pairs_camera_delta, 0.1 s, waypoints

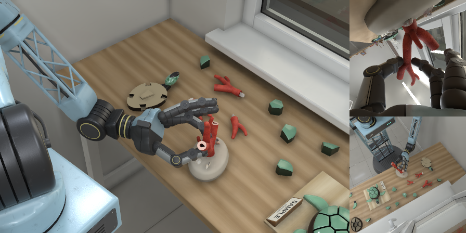R 65 62 1118, 96 19 -22, 25 -93 26, 19, tips 0 -23 175, 30 98 175, 0 19 178, -30 95 176. Base. Camera 945, 1 -71 -71

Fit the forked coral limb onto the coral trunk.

position x=+0 y=+0 z=+0 rotation rx=-0.4 ry=-0.4 rz=+0.4 grip=+16 thumb thumb_x=+0 thumb_y=-10 thumb_z=+0 index index_x=+0 index_y=+14 index_z=-8 middle middle_x=+0 middle_y=+10 middle_z=+0 ring ring_x=+0 ring_y=+15 ring_z=-8 | base forward=+0 left=+0 turn_left=+0.0
